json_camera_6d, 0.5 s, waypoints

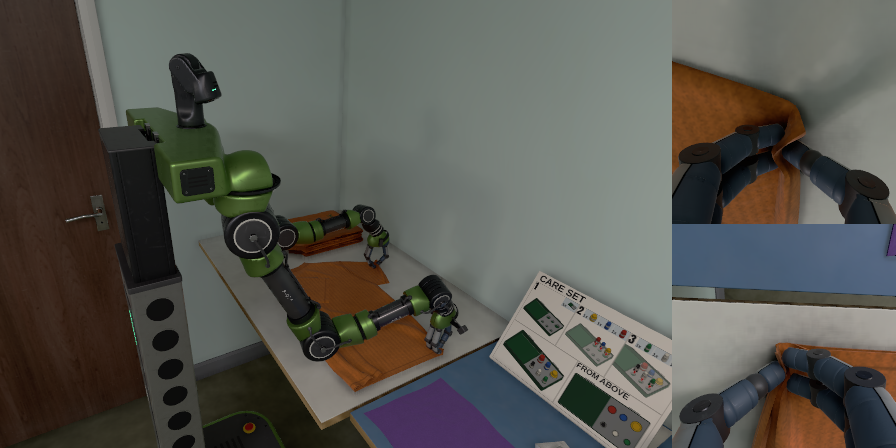R 314 379 1339, -6 91 40, -77 21 -60, 0, tips 0 -7 144, 12 7 145, -12 8 145. L 163 165 1788, -6 91 40, 98 -2 20, 0, tips 0 6 143, 12 -8 144, -12 -8 144. Base. Camera 919, 3 -91 -42
{"right": {"position": [0.314, 0.379, 1.339], "rotation": [0.632, 0.347, -0.693, -0.773, 0.207, -0.600], "gripper": 0.000, "thumb": [0.000, -0.007, 0.144], "index": [0.012, 0.007, 0.145], "middle": [-0.012, 0.008, 0.145]}, "left": {"position": [0.163, 0.165, 1.788], "rotation": [-0.188, -0.406, 0.894, 0.980, -0.024, 0.196], "gripper": 0.000, "thumb": [0.000, 0.006, 0.143], "index": [0.012, -0.008, 0.144], "middle": [-0.012, -0.008, 0.144]}, "base": [0.000, 0.000, 0.000]}

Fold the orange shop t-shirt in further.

{"right": {"position": [0.319, 0.374, 1.338], "rotation": [0.632, 0.341, -0.696, -0.775, 0.241, -0.585], "gripper": 0.000, "thumb": [0.000, 0.009, 0.136], "index": [0.012, -0.002, 0.139], "middle": [-0.012, -0.002, 0.139]}, "left": {"position": [0.168, 0.145, 1.779], "rotation": [-0.188, -0.418, 0.889, 0.982, -0.046, 0.185], "gripper": 0.000, "thumb": [0.000, -0.009, 0.135], "index": [0.012, 0.002, 0.139], "middle": [-0.012, 0.002, 0.140]}, "base": [0.000, 0.000, 0.000]}
